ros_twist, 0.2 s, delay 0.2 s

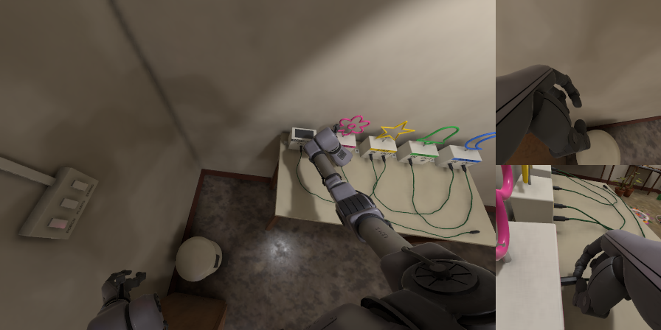R 395 -625 32, 20 -32 -93, -89 -45 -3, 0, tips 13 40 107, 21 52 111, 5 45 63, -12 43 56, -28 40 51. L 329 324 138, 30 -33 -89, -39 -90 20, 9, tips 16 -29 108, 22 -63 110, 5 -43 74, -11 -40 66, -27 -38 60. Base. Head -27 64. Camera 214 -28 831, 39 -20 -90, -45 -89 0

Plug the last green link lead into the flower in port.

right_twist: {linear: {x: 0.016, y: -0.003, z: 0.007}, angular: {x: 0.00, y: 0.00, z: 0.00}}
right_gripper: {position: 0.000}
right_thumb: {thumb_x: 0.000, thumb_y: 0.000, thumb_z: 0.000}
right_index: {index_x: 0.000, index_y: 0.000, index_z: 0.000}
right_middle: {middle_x: 0.000, middle_y: 0.000, middle_z: 0.000}
right_ring: {ring_x: 0.000, ring_y: 0.000, ring_z: 0.000}
right_little: {little_x: 0.000, little_y: 0.000, little_z: 0.000}
left_twist: {linear: {x: 0.000, y: 0.000, z: 0.000}, angular: {x: 0.00, y: 0.00, z: 0.00}}
left_gripper: {position: 0.010}
left_thumb: {thumb_x: 0.000, thumb_y: 0.000, thumb_z: 0.000}
left_index: {index_x: 0.000, index_y: 0.000, index_z: 0.000}
left_middle: {middle_x: 0.000, middle_y: 0.000, middle_z: 0.000}
left_ring: {ring_x: 0.000, ring_y: 0.000, ring_z: 0.000}
left_little: {little_x: 0.000, little_y: 0.000, little_z: 0.000}
cmd_vel: {linear: {x: 0.000, y: 0.000}, angular: {z: 0.00}}
head: {pan: 0.00, tilt: 0.00}
